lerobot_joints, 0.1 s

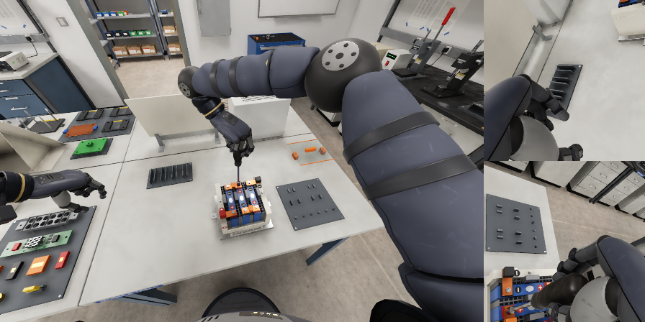R joints 111 -9 -121 61 123 -111 172, 513 -14 304, -3 0 -100, -42 -91 1, 22, tips 15 27 124, 25 64 125, 7 65 125, -10 43 56, -22 42 51. L joints 110 105 -112 122 97 -55 -21, 390 399 243, 0 0 -100, -82 57 0, 19, tips 15 -23 125, 16 -70 125, 6 -43 74, -10 -40 66, -21 -39 59. Torso joints 866. Base. Camera 129 -5 676, 67 -4 -74, -5 -100 0
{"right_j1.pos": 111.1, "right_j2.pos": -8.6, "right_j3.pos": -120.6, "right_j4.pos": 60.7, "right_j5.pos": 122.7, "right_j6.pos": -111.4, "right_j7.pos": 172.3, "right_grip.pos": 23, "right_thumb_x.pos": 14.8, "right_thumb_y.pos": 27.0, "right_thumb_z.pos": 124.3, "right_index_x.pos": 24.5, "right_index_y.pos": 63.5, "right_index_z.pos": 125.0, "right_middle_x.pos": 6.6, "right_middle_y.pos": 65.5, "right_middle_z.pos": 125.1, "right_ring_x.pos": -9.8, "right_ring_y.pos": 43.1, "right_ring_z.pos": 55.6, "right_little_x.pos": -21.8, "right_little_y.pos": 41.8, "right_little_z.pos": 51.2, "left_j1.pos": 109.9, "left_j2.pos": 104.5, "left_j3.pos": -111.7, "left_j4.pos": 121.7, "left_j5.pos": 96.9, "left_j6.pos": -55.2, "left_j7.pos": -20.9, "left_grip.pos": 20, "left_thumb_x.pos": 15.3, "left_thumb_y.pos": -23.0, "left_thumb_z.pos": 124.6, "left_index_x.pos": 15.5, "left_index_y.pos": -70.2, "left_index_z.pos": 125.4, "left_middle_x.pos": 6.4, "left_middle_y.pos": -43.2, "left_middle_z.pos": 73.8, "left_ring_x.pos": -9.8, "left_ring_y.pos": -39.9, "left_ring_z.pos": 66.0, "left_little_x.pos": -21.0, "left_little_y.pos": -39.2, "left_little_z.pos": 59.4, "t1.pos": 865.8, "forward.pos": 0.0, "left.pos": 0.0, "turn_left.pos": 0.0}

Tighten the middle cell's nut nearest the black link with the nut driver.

{"right_j1.pos": 114.5, "right_j2.pos": -11.4, "right_j3.pos": -129.3, "right_j4.pos": 58.4, "right_j5.pos": 132.4, "right_j6.pos": -108.0, "right_j7.pos": 172.3, "right_grip.pos": 7, "right_thumb_x.pos": 17.2, "right_thumb_y.pos": 50.0, "right_thumb_z.pos": 117.2, "right_index_x.pos": 22.8, "right_index_y.pos": 55.6, "right_index_z.pos": 123.2, "right_middle_x.pos": 5.9, "right_middle_y.pos": 53.4, "right_middle_z.pos": 120.2, "right_ring_x.pos": -9.9, "right_ring_y.pos": 43.3, "right_ring_z.pos": 55.4, "right_little_x.pos": -21.1, "right_little_y.pos": 40.9, "right_little_z.pos": 51.8, "left_j1.pos": 109.8, "left_j2.pos": 104.3, "left_j3.pos": -111.8, "left_j4.pos": 121.7, "left_j5.pos": 96.8, "left_j6.pos": -55.1, "left_j7.pos": -20.7, "left_grip.pos": 19, "left_thumb_x.pos": 15.7, "left_thumb_y.pos": -23.3, "left_thumb_z.pos": 124.6, "left_index_x.pos": 15.4, "left_index_y.pos": -69.9, "left_index_z.pos": 125.4, "left_middle_x.pos": 6.4, "left_middle_y.pos": -43.7, "left_middle_z.pos": 73.9, "left_ring_x.pos": -9.9, "left_ring_y.pos": -39.8, "left_ring_z.pos": 66.0, "left_little_x.pos": -20.7, "left_little_y.pos": -39.2, "left_little_z.pos": 59.4, "t1.pos": 866.0, "forward.pos": 0.1, "left.pos": 0.0, "turn_left.pos": 0.0}
